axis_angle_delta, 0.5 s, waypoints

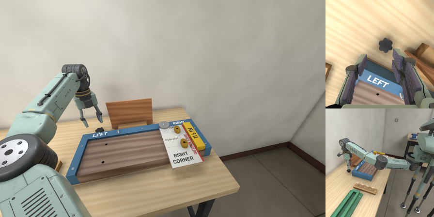R 849 153 101, -1 -1 -100, 44 -90 0, 54. Base. Camera 242 -27 493, 82 -26 -52, -30 -95 0

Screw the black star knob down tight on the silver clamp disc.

position: 1.8 -1.2 -5.6; rotation: 0.18 -0.19 0.97 3.0
base: 0.0 0.0 0.0
